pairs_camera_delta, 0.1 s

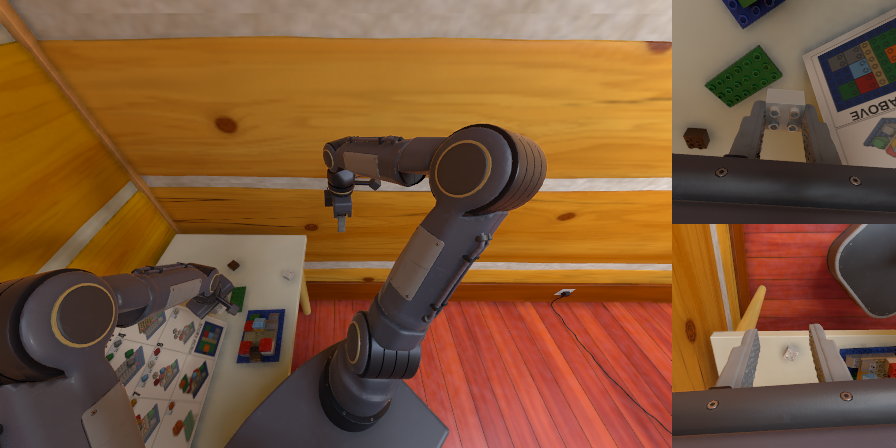R 14 -6 674, 0 68 73, 7 73 -68, 43. L -363 252 697, -20 55 81, -56 61 -56, 30. Base. Camera 1524, 0 -68 -73

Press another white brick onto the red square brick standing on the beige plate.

R: position x=+0 y=+0 z=+0 rotation rx=+0.1 ry=+0.0 rz=+0.0 | L: position x=+39 y=+25 z=-37 rotation rx=-0.4 ry=-9.4 rz=-10.2 grip=-30 | base forward=+0 left=+0 turn_left=+0.0
